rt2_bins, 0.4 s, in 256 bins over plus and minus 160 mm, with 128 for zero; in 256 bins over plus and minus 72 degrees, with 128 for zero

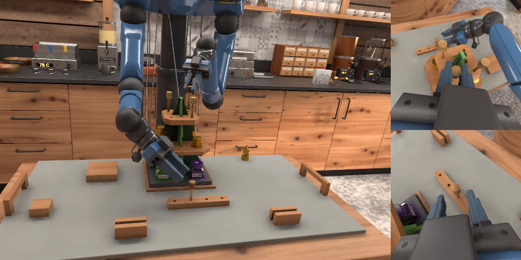R 725 -92 116, 39 68 -62, 87 -50 0, 42. L 503 -34 324, 68 -39 -63, -50 -87 0, 17. Base. Camera 1493 -255 541, -91 23 -34, 22 97 8

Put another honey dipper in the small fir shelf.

0 128 128 128 128 128 128 140 128 127 127 128 128 128 255 128 128 128
